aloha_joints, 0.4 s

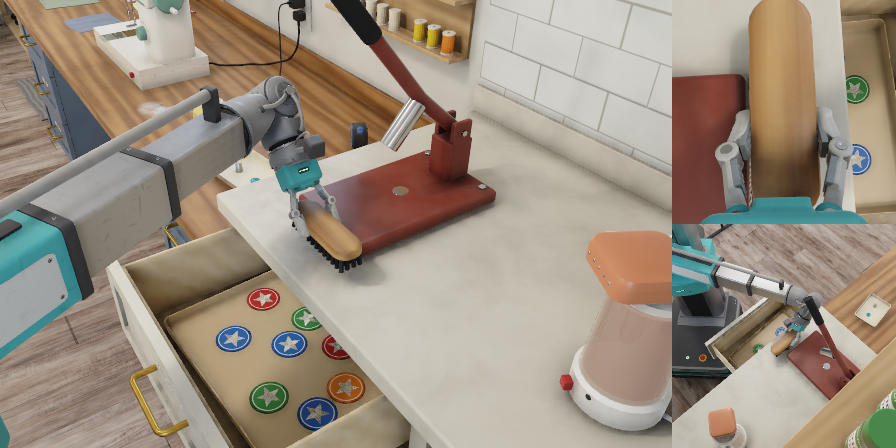R joints -71 128 128 -39 -107 -70, 378 604 951, 48 -48 -74, -71 -71 -1, 41. Torso joints 595. Camera 553 -129 1497, -16 80 -58, 98 20 0
[-1.247, 0.128, 0.128, -0.688, -1.874, -1.215, 0.59, 0.595]

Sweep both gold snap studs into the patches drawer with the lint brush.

[-1.247, 0.128, 0.128, -0.688, -1.873, -1.215, 0.45, 0.570]
